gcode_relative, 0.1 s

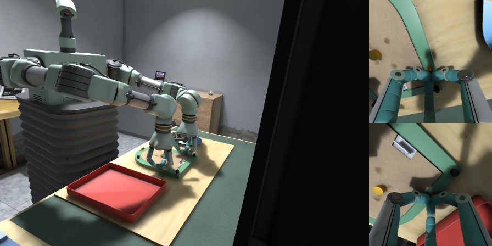R 540 34 30, 0 0 -100, 30 -95 0, 0, tips 0 -11 132, 6 5 132, -5 4 132. L 545 204 32, 0 0 -100, -35 94 0, 0, tips 0 10 133, 8 -4 132, -3 -5 132. Base. Camera 984 -554 443, -50 82 -30, 84 54 8

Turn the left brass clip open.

T1 G91 G1 X0.0 Y0.0 Z0.0 A0.0 B0.0 C0.0 S2.7
T2 G91 G1 X0.0 Y0.0 Z0.0 A0.0 B0.0 C0.0 S3.6
